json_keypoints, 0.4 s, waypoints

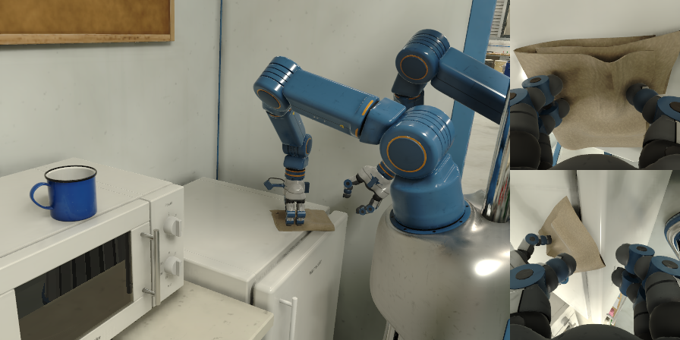R 433 57 930, 32 49 -81, -63 -53 -57, 38, tips 0 -31 116, 15 30 117, -15 30 118. L 487 239 875, 0 0 -100, 99 -17 0, 62, tips 0 44 115, 15 -41 117, -15 -40 117. Camera -715 722 1426, 91 -27 -31, -27 -96 5
{"right": {"points": [394.7, -1.0, 1027.6, 451.8, 72.6, 946.6, 415.1, 42.0, 913.7], "thumb": [0.0, -30.9, 115.9], "index": [15.2, 29.7, 117.3], "middle": [-15.1, 29.6, 117.7]}, "left": {"points": [487.6, 238.8, 995.3, 527.6, 232.4, 875.2, 447.2, 246.1, 875.4], "thumb": [0.0, 43.6, 115.3], "index": [15.1, -41.3, 117.1], "middle": [-15.3, -39.8, 116.9]}}

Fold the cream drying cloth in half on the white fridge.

{"right": {"points": [395.2, -1.0, 1027.4, 452.3, 72.6, 946.3, 415.6, 41.9, 913.4], "thumb": [0.0, -31.6, 115.8], "index": [15.7, 30.2, 117.3], "middle": [-15.1, 29.8, 117.7]}, "left": {"points": [487.5, 223.2, 991.8, 534.7, 201.8, 871.0, 436.9, 245.4, 872.5], "thumb": [0.0, 56.4, 115.9], "index": [15.1, -55.3, 116.9], "middle": [-15.3, -52.1, 117.4]}}
